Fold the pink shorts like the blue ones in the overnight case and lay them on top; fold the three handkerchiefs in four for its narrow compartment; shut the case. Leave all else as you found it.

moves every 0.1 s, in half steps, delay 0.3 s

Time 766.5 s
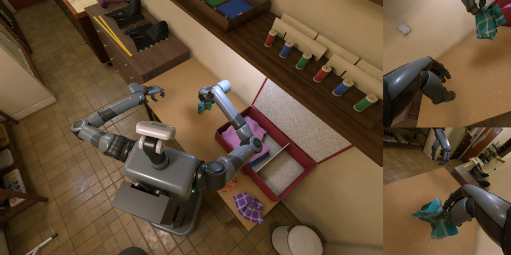C562 R523748434500600500423500564000t518540622i524557622m506548625r486543556e577721343 L444758450514598512427518435034t517479624i526428625m506428624r487460567e357718364

R561498449498524501500
R561498449499524502500t503530485
R561498447500524500500
R559500446498524499500
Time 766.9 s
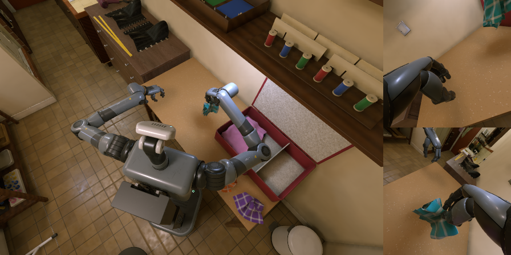C562 R533742425500600500436500577000t518540622i524557622m506548625r486543556e585719332 L444757450514598512427518435034t517479624i526428625m506428624r487460567e357718364

R559500448498524499500e524478426
R561498449500524500500e521470421
R561498447500526500500
R561500447498526499500
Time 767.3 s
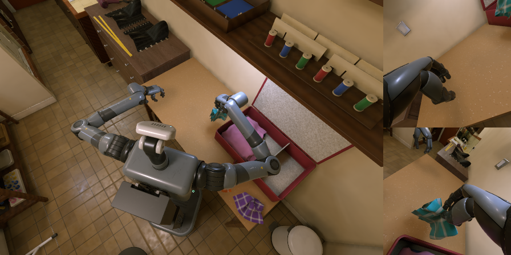C562 R547741414500600500451500587000t518540622i525558623m506548625r486543556e592717316 L444757450514598512427518435034t517479624i526428625m506428624r487460567e357718364

R561500447498524499500
R559498448500524500500
R561498449500524500500
R561500447498524499500
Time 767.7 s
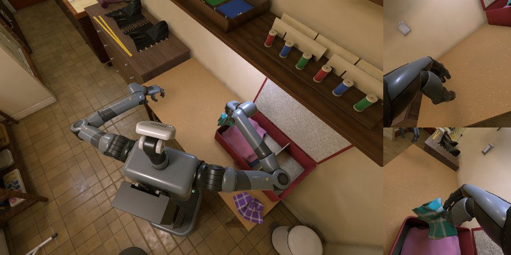C562 R560741402500600500469500595000t518541622i525558623m506548625r486543556e596710297 L444757450514598512427518435034t517479624i526428625m506428624r487460567e357718364

R559500448498524499500
R559500448498524499500
R561498447498526499500
R561500447498526499500
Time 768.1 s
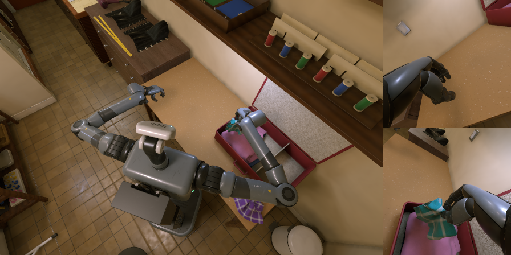C562 R574741390500600500487500599000t518541622i525558623m506548625r486543556e595701280 L444757450514598512427518435034t517479624i526428625m506428624r487460567e357718364

R562500445498524499500
R564500446498524499500
R561500447498526499500
R559500448498526499500
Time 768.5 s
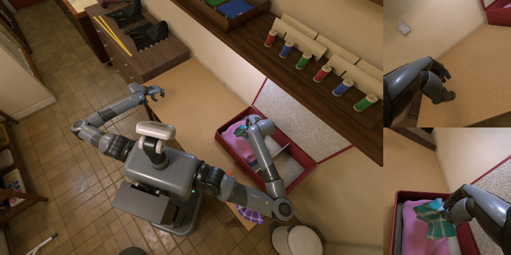C562 R587740379500600500506500600000t519541622i525558623m506548625r486543556e590707267 L444757450514598512427518435034t517479624i526428625m506428624r487460567e357718364

R555500447498526501500
R551502448496528501500
R546502451495528503500
R546502451495528503500
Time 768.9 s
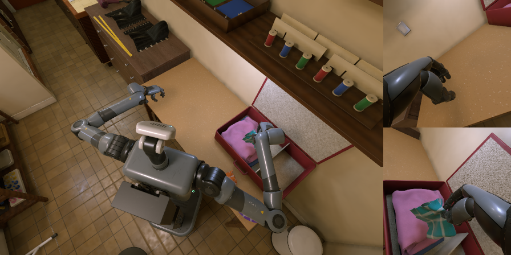C562 R600740367500600500525500597000t519541622i525558623m506548625r486543556e584715258 L444757450514598512427518435034t517479624i526428625m506428624r487460567e357718364

R546502449495526503500
R546502449496526501500
R546502449494528500500e487498482
R544502450493528502500e490494485
